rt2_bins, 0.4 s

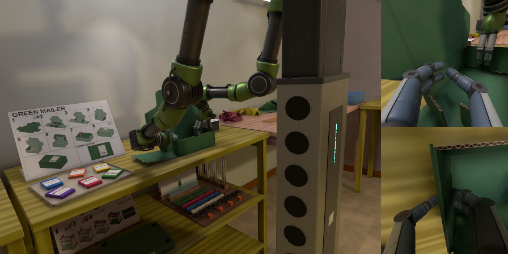R 494 -187 40, 2 17 -98, 11 98 17, 22, tips 0 -19 144, 12 20 146, -12 21 146. L 549 -4 87, 56 -83 -8, -82 -53 -22, 2, tips 0 11 146, 12 -9 146, -12 -7 145. Base. Camera -368 765 373, 69 -69 -21, -72 -70 -7

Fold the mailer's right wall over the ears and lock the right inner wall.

0 126 126 125 148 127 130 247 128 131 127 128 126 127 128 124 127 121 127 126 128 128 128 250 128 127 129 128 128 128 128 126 129 128 128 128
